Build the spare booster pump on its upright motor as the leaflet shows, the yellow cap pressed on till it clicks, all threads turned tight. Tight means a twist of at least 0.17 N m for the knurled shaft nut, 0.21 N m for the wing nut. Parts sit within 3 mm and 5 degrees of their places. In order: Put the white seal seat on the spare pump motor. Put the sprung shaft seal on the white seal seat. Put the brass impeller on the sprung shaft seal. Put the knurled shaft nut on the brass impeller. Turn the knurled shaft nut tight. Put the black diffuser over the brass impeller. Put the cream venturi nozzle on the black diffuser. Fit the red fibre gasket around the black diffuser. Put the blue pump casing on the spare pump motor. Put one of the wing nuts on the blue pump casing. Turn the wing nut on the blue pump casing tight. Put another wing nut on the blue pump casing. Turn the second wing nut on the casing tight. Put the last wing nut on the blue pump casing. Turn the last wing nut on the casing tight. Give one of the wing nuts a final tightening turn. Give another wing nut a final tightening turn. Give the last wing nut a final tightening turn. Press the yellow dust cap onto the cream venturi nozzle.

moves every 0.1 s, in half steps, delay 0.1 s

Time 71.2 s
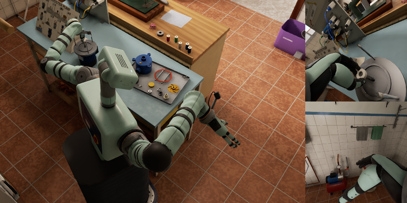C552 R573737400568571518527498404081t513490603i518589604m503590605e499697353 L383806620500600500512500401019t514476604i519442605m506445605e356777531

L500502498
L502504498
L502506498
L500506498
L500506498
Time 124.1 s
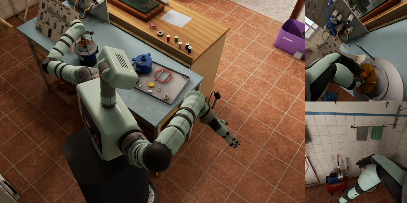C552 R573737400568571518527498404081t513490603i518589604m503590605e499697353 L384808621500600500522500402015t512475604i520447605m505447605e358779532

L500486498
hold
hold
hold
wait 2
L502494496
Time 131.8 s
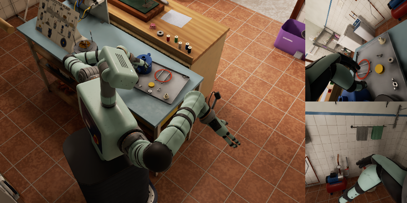C552 R573737400568571518527498404081t513490603i518589604m503590605e499697353 L483825566511598515401512498033t513483605i520439605m506438605e384789553

L547548457485530513500e566524524
L541548459485528515500e565530518
L530542468489520511500
L517534479493512508500
L505518490496506504500
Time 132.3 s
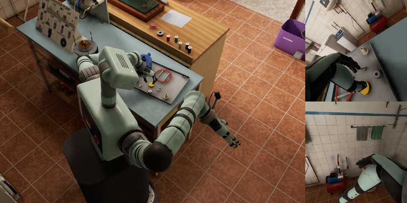C552 R573737400568571518527498404081t513490603i518589604m503590605e499697353 L494839556501600501402501521033t513483605i520439605m506438605e399796557

L502504496
hold
hold
hold
hold
L498498500
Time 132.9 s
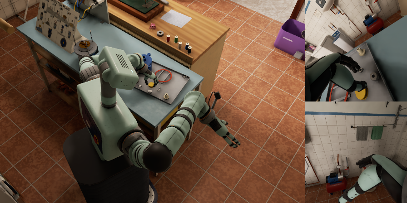C552 R573737400568571518527498404081t513490603i518589604m503590605e499697353 L494840555500600500403500523033t513483605i520439605m506438605e400797557

L496498500
hold
hold
hold
L497508488500508500500
L495522480500516500500
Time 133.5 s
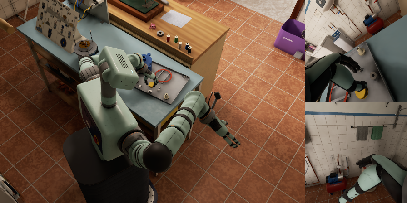C552 R573737400568571518527498404081t513490603i518589604m503590605e499697353 L494841555500600500403500524033t513483605i520439605m506438605e399797557

L495534480500516500500
L495540482500514500500
L495536490
L498528496500502500500
L500514498
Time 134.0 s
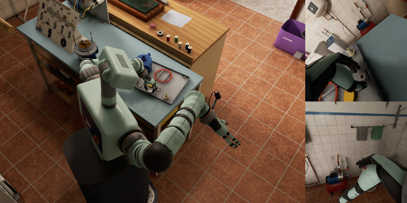C552 R573737400568571518527498404081t513490603i518589604m503590605e499697353 L493851551500600500406500535033t513483605i520439605m506438605e400802554

L500502498
hold
Lt500497500i500503500m500503500
Lt500495500i500505500m500505500
Lt500495500i500505500
Lt500495500i500505500m500505500
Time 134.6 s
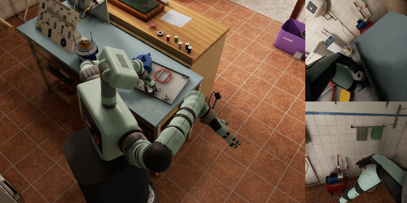C552 R573737400568571518527498404081t513490603i518589604m503590605e499697353 L493852551500600500406500535026t513480605i520442605m506442605e400802554

Lt500496500i500505500m500505500
Lt500496500i500506500m500505500
Lt500498500i500506500m500505500
Lt500497499i500502499m499501499
Lt500491497i499503498m499502498
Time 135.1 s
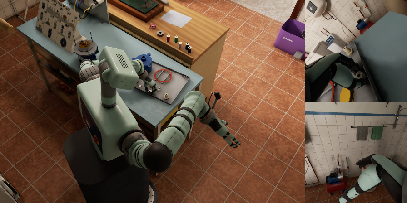C552 R573737400568571518527498404081t513490603i518589604m503590605e499697353 L493852551500600500406500535017t513478605i520448606m506447606e400802554

L498498500t501485496i499504498m499504498
Lt501486496i499506498m500505498
Lm500506498
Li499507498m500507498
hold
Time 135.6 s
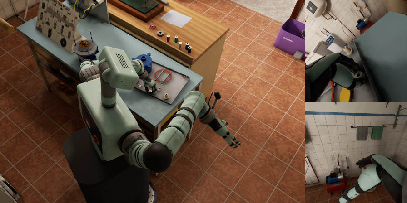C552 R573737400568571518527498404081t513490603i518589604m503590605e499697353 L493852551500600500406500535015t513475604i520448605m505446605e400802554

hold
L496476500502498498500
L490456507504494496500
L479448519505484492500e464476498
L466446530509474489500e445476489
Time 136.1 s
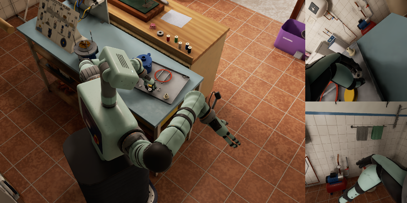C552 R573737400568571517527498404081t513490603i518589604m503590605e499697353 L492846553503600502405502531015t513475604i520448605m505447605e395798554

L458446537511470487500
L454450539509468487500
L452452539509466489500
L450454539509464491500
L446454537509464491500e445496461
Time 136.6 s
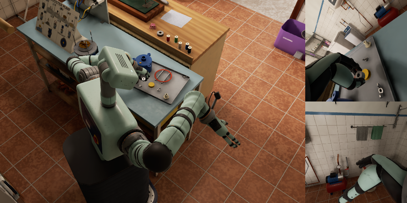C552 R573737400568571518527498404081t513490603i518589604m503590605e499697353 L480833564511598513401511502015t513475604i520448605m505447605e379791548

L444456536509464491500
L442456534509464491500
L440458532507464492500
L438458530507464492500
L438458528508464494500
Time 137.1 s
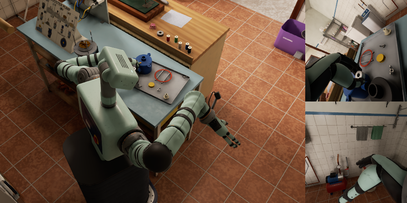C552 R573737400568571518527498404081t513490603i518589604m503590605e499697353 L464821574513596525407521470015t513475604i520448605m505447605e366791536

L437460524506462494500
L437460522504462494500
L437460522504462496500
L440462526504462496500
L442464530504464494500
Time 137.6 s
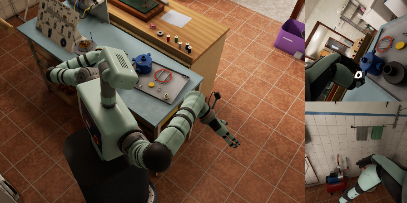C552 R573737400568571518527498404081t513490603i518589604m503590605e499697353 L447810581509594532424528441015t513475604i520448605m505447605e359792525

L442464534502462494500
L442464536500462496500
L444464538500462496500e498498498
L444466538498462494500
L444468536496462494500
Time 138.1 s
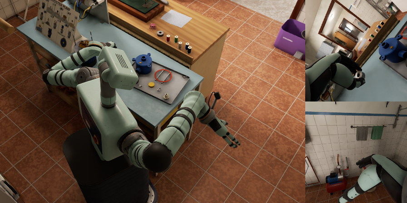C552 R573737400568571518527498404081t513490603i518589604m503590605e499697353 L431801590502594535451531419015t513475604i520448605m505447605e357790523

L442470536496462494500
L444470536496464494500
L444472538496464494500
L444476538494462492500
L444478536492464493500
